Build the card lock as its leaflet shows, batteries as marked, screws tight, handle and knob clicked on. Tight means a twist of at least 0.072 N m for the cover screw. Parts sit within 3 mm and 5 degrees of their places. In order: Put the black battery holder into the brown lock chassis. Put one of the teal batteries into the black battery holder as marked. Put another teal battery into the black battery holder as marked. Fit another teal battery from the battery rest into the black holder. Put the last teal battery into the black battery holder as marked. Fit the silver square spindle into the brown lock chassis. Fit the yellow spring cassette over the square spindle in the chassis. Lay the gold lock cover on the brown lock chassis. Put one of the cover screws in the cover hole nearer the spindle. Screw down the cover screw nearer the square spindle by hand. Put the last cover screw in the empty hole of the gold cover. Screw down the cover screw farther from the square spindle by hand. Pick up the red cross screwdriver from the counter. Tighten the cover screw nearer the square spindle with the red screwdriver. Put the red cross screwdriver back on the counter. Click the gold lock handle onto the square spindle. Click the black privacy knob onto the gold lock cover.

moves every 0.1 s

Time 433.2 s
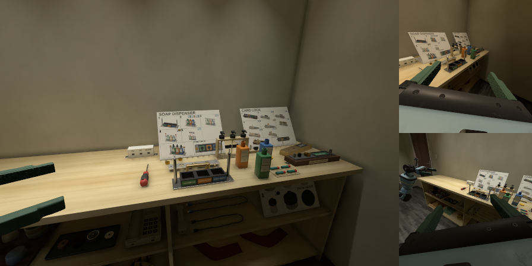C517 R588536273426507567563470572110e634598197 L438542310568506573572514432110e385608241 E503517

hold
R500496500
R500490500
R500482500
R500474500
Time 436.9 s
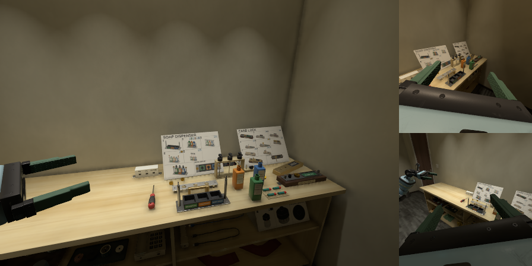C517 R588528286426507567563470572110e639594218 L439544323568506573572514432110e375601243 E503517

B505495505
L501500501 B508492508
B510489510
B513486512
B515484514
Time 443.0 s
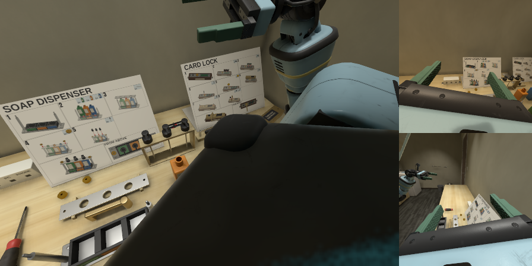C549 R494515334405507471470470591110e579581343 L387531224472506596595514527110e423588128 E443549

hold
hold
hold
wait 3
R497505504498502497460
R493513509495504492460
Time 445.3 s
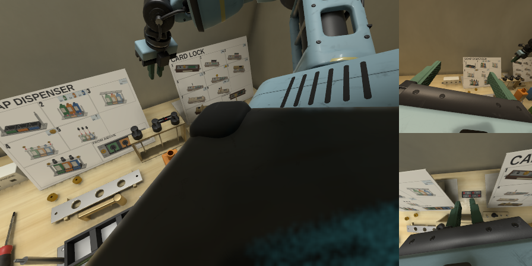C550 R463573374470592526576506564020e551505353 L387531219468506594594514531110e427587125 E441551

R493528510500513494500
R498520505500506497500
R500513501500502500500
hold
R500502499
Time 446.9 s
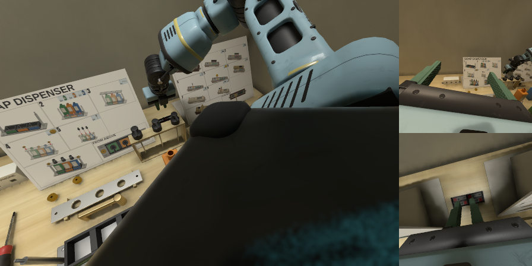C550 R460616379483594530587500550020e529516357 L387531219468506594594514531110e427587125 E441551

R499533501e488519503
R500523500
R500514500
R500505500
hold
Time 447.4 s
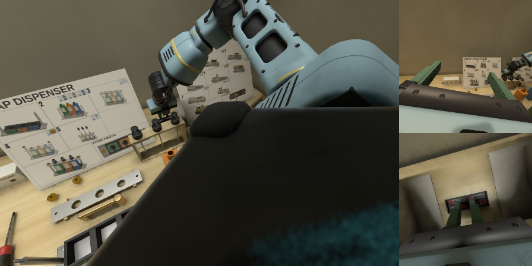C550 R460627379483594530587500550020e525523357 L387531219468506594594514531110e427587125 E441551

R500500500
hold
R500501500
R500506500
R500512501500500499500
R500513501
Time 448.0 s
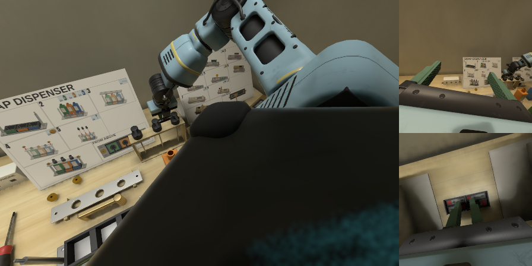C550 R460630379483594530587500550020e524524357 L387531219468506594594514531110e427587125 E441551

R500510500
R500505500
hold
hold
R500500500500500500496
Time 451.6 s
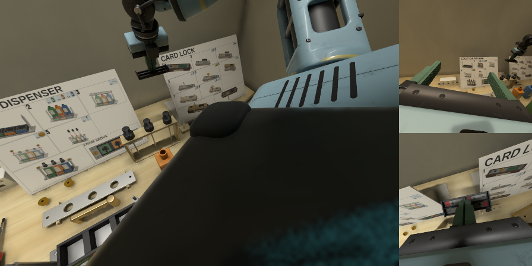C551 R460571379484594530587499550002e544501351 L387531220468506595594514531110e428587124 E441551

B466513441
B462516434
B460517430
B460517429
B461516431
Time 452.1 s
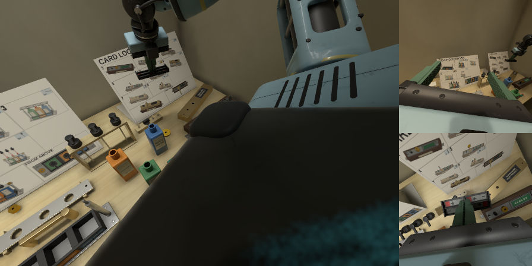C550 R459570380483594530587500550002e543501351 L387531219468506594594514531110e427587125 E441551

B464515437
B469513446
B475510455
B482507469
B491504484
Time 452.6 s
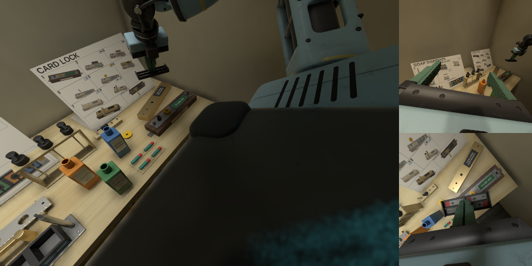C550 R459570380483594530587500550002e543501352 L387531219468506594594514531110e427587125 E441551

hold
hold
hold
hold
hold
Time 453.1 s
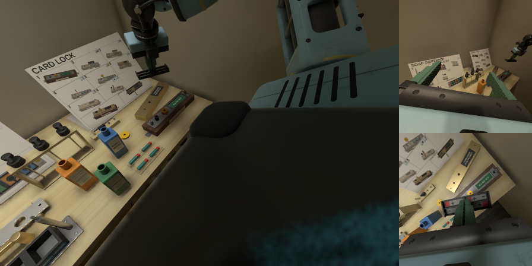C550 R460570380483594530587499550002e543501351 L387531219468506595594514531110e427587125 E441551

hold
hold
E501500
E517498
E547494
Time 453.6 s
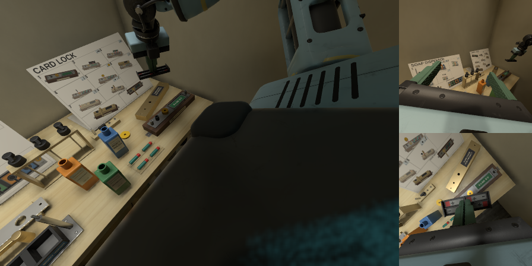C550 R462570380484594530588500548002e545501351 L387531221469506595595514530110e426587126 E442550

E582489
E609485
E622484
E618484
E597487
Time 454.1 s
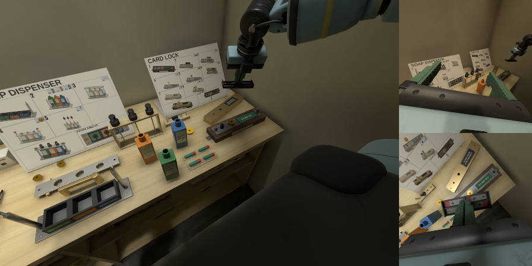C546 R546572379502594534600500495002e602503310 L400532282524506597596514476110e383589181 E473546

E562491
hold
hold
hold
hold
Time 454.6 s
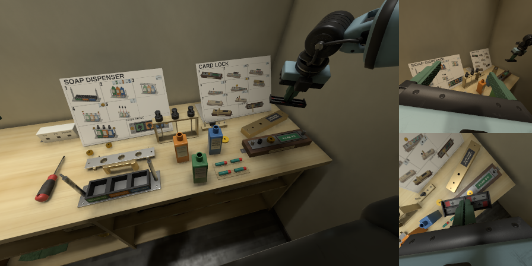C544 R577572365509594533597500474002e617503287 L413533303544506590589514456110e375590207 E486544

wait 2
R504506501500498500500
R509513503500495500500
R516524505499492500500
R522533507499488500500
R526539508500486500500
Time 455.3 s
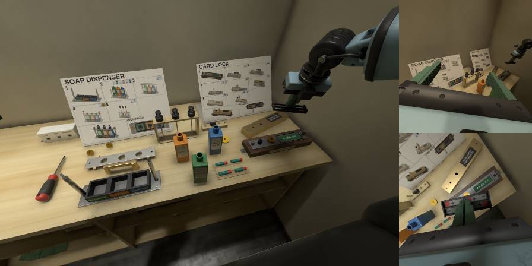C544 R584582368505594533599499486002e621509287 L413533303544506590589514456110e375590207 E486544

R528540508500486501500
R528541507500485501500
R527540508501485500500
R527540508501486500500
R526540507501486500500
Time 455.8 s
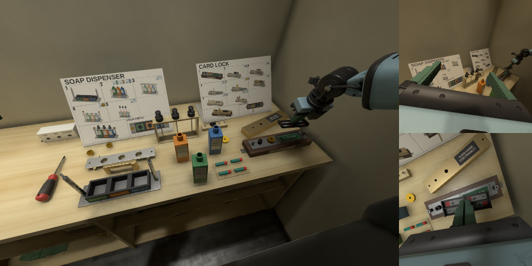C544 R599605372495594533599500514002e627524288 L413533303544506590589514456110e375590207 E486544

R519536505501489500500
R512530504501494500500
R505521502
R501513500500499500500
R500505500
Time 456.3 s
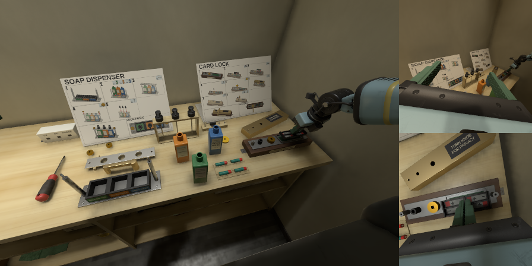C544 R605620374491594533597500525002e627531290 L413533303544506590589514456110e375590207 E486544

hold
R500500500
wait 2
R500501500
R500502501
R500504503
R500505504
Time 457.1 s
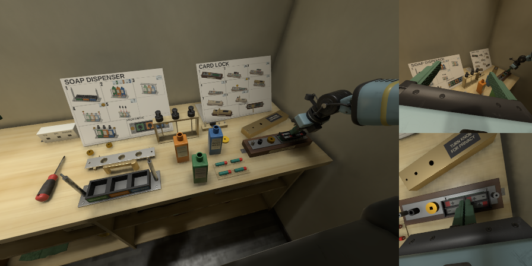C544 R605621374491594533597500525002e626532291 L413533303544506590589514456110e375590207 E486544

R500507503
R500508503
R500510501
R500509500
R500506500
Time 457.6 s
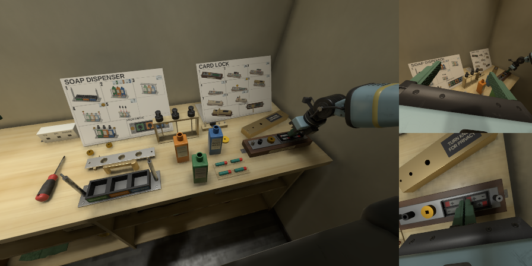C544 R605625376491594533597500525002e624534293 L413533303544506590589514456110e375590207 E486544

hold
hold
hold
R500501500500500500514
hold
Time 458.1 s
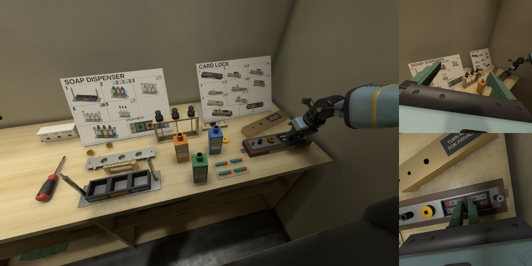C544 R605626376491594533597500525016e624534293 L413533303544506590589514456110e375590207 E486544

hold
R500500500
R500497500
R500491500e504498495
R500482500e506496493
R500475500
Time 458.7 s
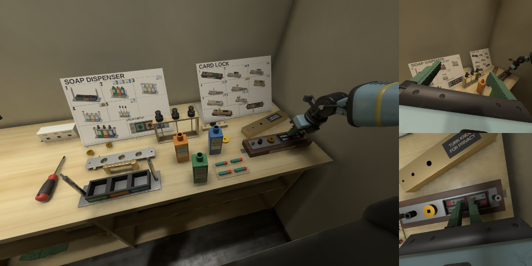C544 R605622376491594533597500525016e626533292 L413533303544506590589514456110e375590207 E486544

R500478500
R500490499
hold
hold
hold
B500502500
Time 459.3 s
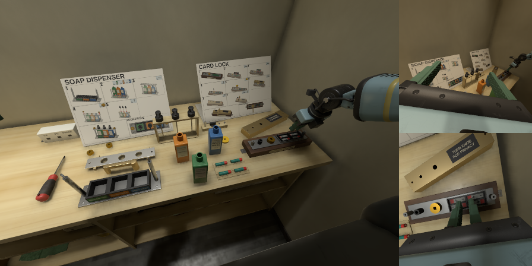C544 R605616376491594533597500525016e627531290 L413533303544506590589514456110e375590207 E486544

B500507500
B500512500
B500517500
R499499500 B500521500
B500524499
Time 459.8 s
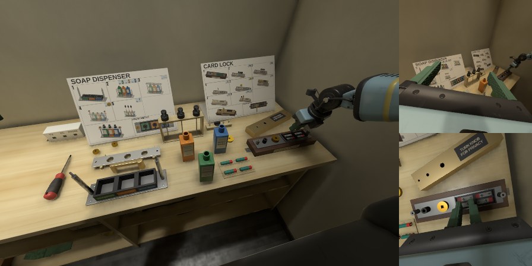C544 R605617376491594533597500525016e627531290 L413533303544506590589514456110e375590207 E486544

B500528499
B500531499
B500533499
B500535499
B500536500
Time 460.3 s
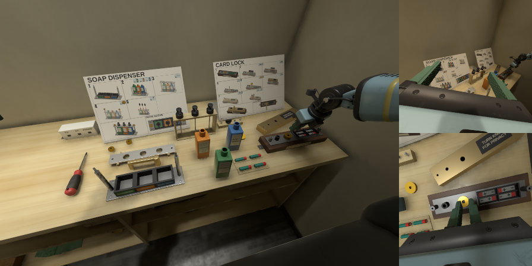C544 R605617376491594533597500525016e627531290 L413533303544506590589514456110e375590207 E486544

B500536500
B500536499
B501536499
B501534499
B500531500
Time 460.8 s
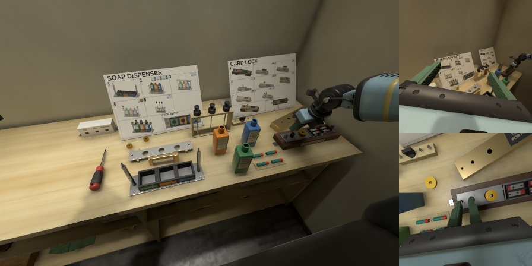C544 R605616376491594533597500525016e627531290 L413533303544506590589514456110e375590207 E486544

B500528500
B500525499
B500522499
B500518500
B500513500
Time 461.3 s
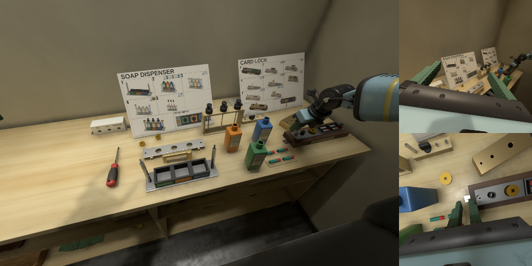C544 R605616376491594533597500525016e627531290 L413533303544506590589514456110e376590207 E486544

B500508500
B500504500
hold
hold
hold
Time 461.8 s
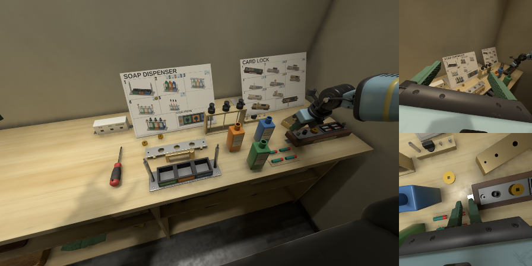C544 R605617376491594533597500525016e627531290 L413533303544506590589514456110e375590207 E486544

E486497
E459492
E430486
E416483
E424485
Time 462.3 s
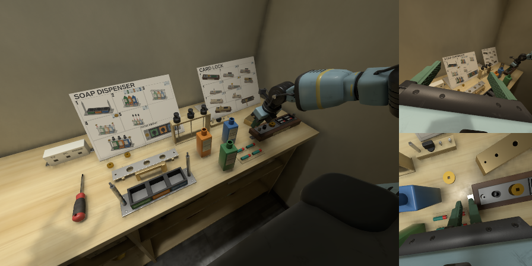C541 R559618398482594529586500552016e604532322 L396534274517506598598514483110e387591171 E469541

E451490
hold
hold
hold
hold
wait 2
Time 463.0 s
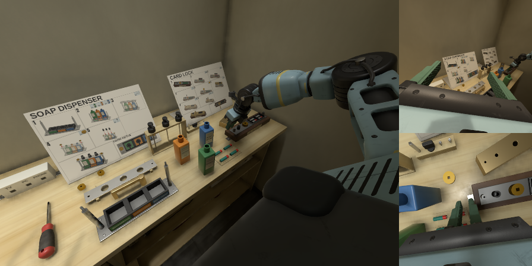C540 R538618403479594527579500562016e592533334 L391535260504506600599514495110e395592157 E462540

R498491497498506502506
R496482493496514503500
R493476487494523505500
R490475481493530507500
R488484476492533508500
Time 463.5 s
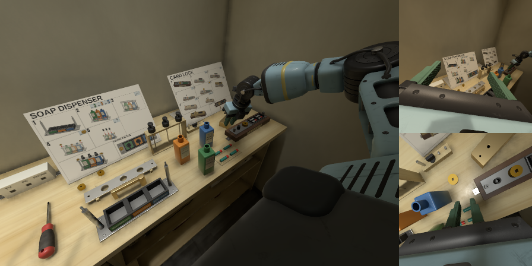C540 R535609398480595526594511532022e594527331 L391535260504506600599514495110e395592157 E462540

R486494473491534508500
R485500473491534507500e499492498
R485502472492534507500
R486510475492534507500
R488520479492534507500
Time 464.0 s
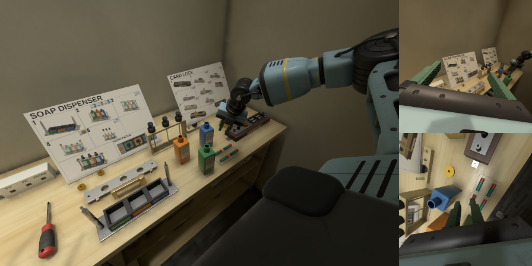C540 R527609383483596523591525467022e593522331 L391535260504506600599514495110e395592157 E462540

R492533484492533507500
R495542488493531506500
R497541492495524505500
R498533496497514503500
R499523498499507501500
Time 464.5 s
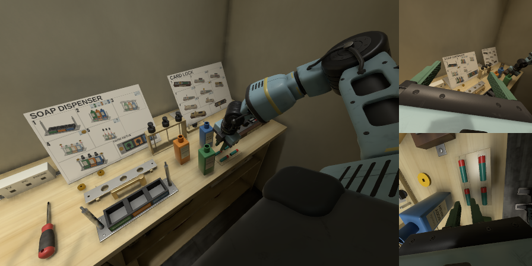C540 R524629377484597520562526426022e583525335 L391535260504506600599514495110e395592157 E462540

R499514499
hold
hold
R501500500
hold
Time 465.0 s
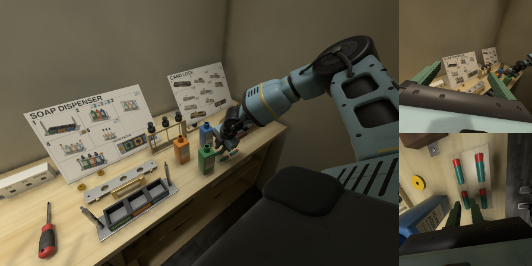C540 R524633377484597521560526424022e581527336 L391535260504506600599514495110e395592157 E462540

R500500500
hold
R499503501
R498508501499500501500
R498511501
R498511502500501500500
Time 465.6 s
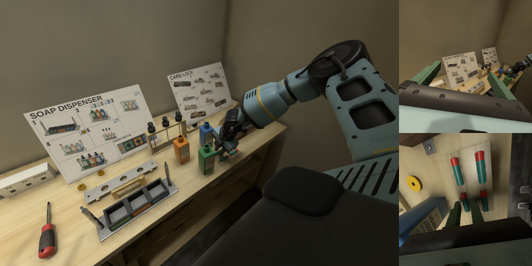C540 R524636377484597520560525424022e580529337 L391535260504506600599514495110e395592157 E462540

R498508502500501500497
hold
R500501500500500500497
hold
R500500500500500500497
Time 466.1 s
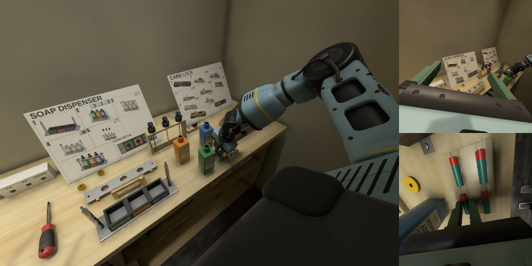C540 R523638378484597520559525424016e578530338 L391535260504506600599514495110e395592157 E462540

hold
R500500500500500500497
hold
R500497500501500500497
R500491500
R500484500500496500500e511495496
R501478501501490498500e514495495
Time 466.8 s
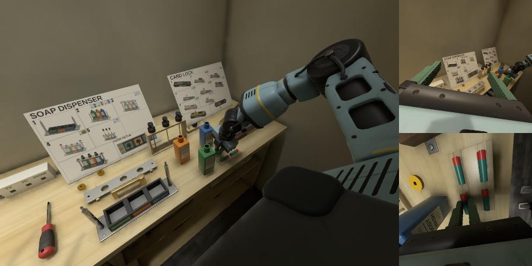C540 R523634377484597520561526425013e580528337 L391535260504506600599514495110e395592157 E462540

R502472503503481496500
R502469505505472494500
R503469506506466493500
R503469505506464492500
R504471506507464492500
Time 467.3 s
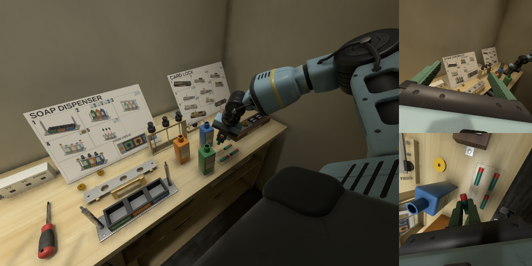C540 R525617380483596521593522470013e588523333 L391535260504506600599514495110e394591157 E462540

R504472507507463492500
R505477508506464492500
R506481511506463492500
R507487513507463492500
R508492514507464492500
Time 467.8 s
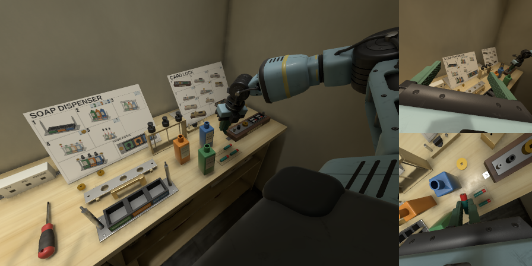C540 R527606384483596521594509533013e593522330 L391535260504506600599514495110e394591157 E462540

R509496516507464492500
R510499517507463492500
R510500517507463492500e502509502
R510501517507464491500e501511503
R511501518507464491500e499508503
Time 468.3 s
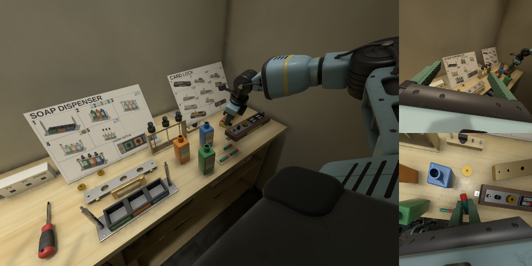C540 R533605395483596522544487589013e594526331 L391535260504506600599514495110e395592157 E462540

R511500518507464492500
R510499517507463492500
R510500517507463491500
R510500517507464491500
R510500517507465492500
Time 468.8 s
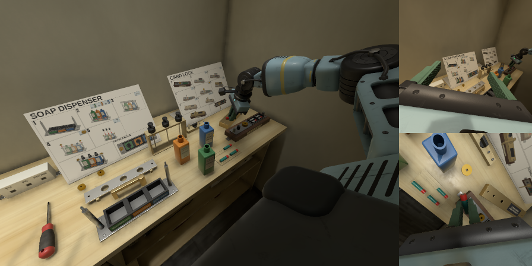C540 R538605404482596523474473593013e592529333 L391535260504506600599514495110e395592157 E462540

R508500514506469493500
R506500510505478495500
R504500506503487497500
hold
hold
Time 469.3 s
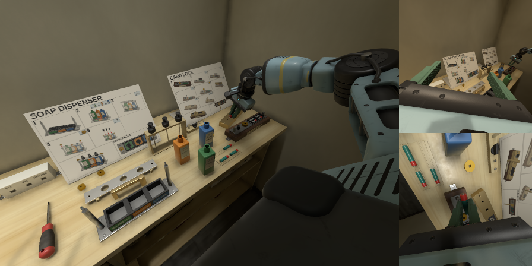C540 R541605409482596523441470575013e591531334 L391535260504506600599514495110e395592157 E462540

hold
B500499500
B500496500
B500491500
B500486500
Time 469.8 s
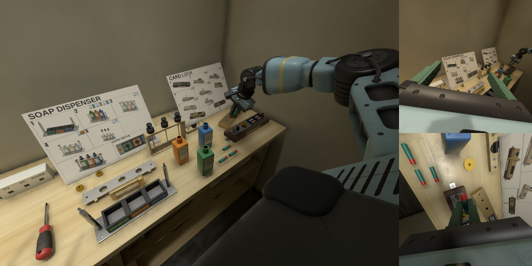C540 R541605409482596523442470575013e591531334 L391535260504506600599514495110e394592157 E462540

R501501501500499500500 B500482500
B500478501
B500474501
B500471500
B500468500
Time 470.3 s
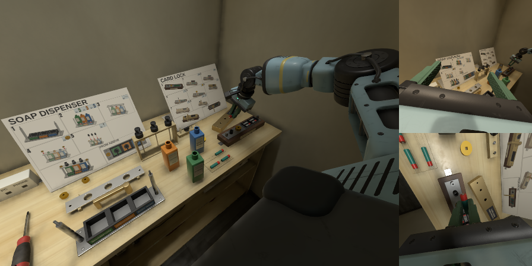C540 R541605409482596523441470575013e590531333 L391535260504506600599514495110e393592156 E462540

B500466501
B500465501
B500464500
B500464500
B500464501
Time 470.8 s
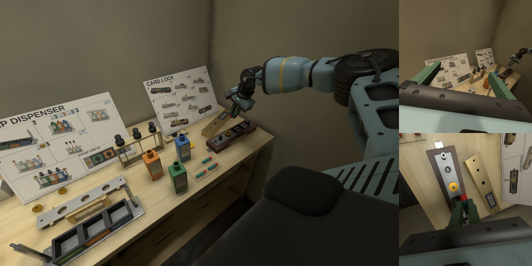C540 R541605409482596523441470575013e590531332 L391535260504506600599514495110e393592156 E462540

B500465501
B500467501
B500469500
B500471500
B500474500
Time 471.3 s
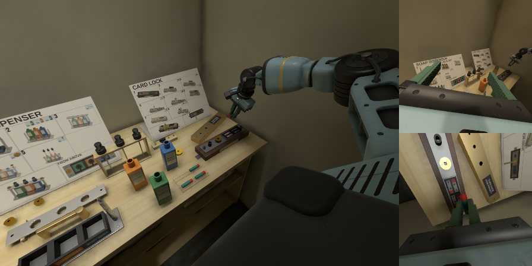C540 R541605409482596523441470575013e590531333 L391535260504506600599514495110e393592156 E462540

B500479501
B500483501
B500487500
B500491500
B500496500
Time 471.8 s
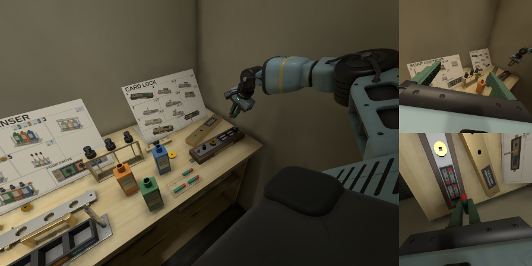C540 R541605409481596523441470575013e591531333 L391535260504506600599514495110e394592157 E462540

hold
hold
R498517498
R498535497
R499539497500501500500
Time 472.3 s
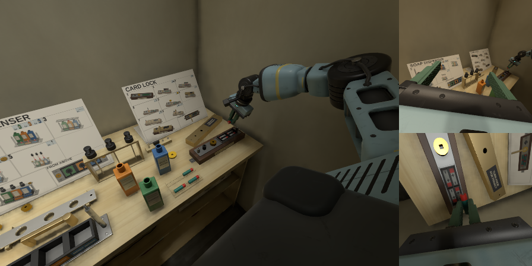C540 R541615408482596523441471575013e590533335 L391535260504506600599514495110e395592157 E462540

R499531498500501500500
R500523498
R500514499
R500506500
hold
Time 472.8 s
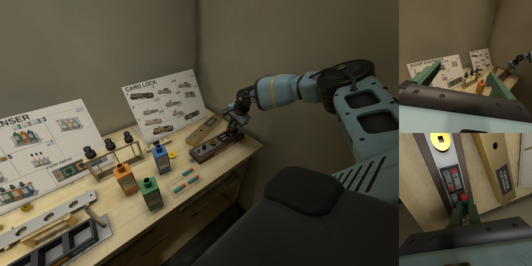C540 R540624408482596523442471576013e587537336 L391535260504506600599514495110e395592157 E462540

hold
R500501500498500502500
R500502500496500505500
R500504500494500507500
R500505501494499508500
